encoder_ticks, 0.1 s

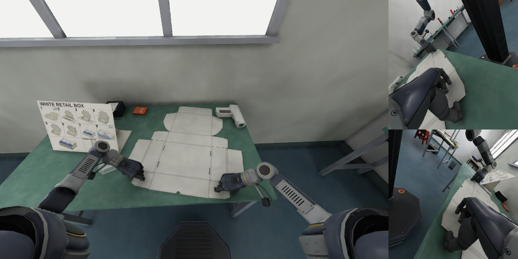R joints 89 45 -116 96 89 -65 -85, 311 -149 763, -1 16 -99, -4 99 16, 31, tips 17 15 108, 16 78 107, 6 44 74, -10 40 66, -22 39 59. L joints 70 49 -86 63 94 -95 -116, 374 298 764, -6 -16 -99, 31 94 -17, 30, tips 17 -15 108, 16 -77 107, 6 -44 75, -10 -40 66, -22 -39 60. Torso joints 590. Base. Head 0 48. Camera 112 1 1449, 67 0 -75, 0 -100 0
3056,2560,728,3142,3057,1313,1083,31,17,15,108,16,78,107,6,44,74,-10,40,66,-22,39,59,2843,2609,1067,2761,3120,966,733,30,17,-15,108,16,-77,107,6,-44,75,-10,-40,66,-22,-39,60,590,0,0,2048,2048,2595

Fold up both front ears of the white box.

3060,2574,741,3137,3083,1286,1054,29,15,17,107,16,77,107,6,44,74,-10,40,67,-21,40,59,2894,2594,1038,2829,3118,980,774,29,16,-16,106,16,-77,107,6,-44,74,-11,-40,66,-21,-39,60,588,0,0,2048,2048,2595
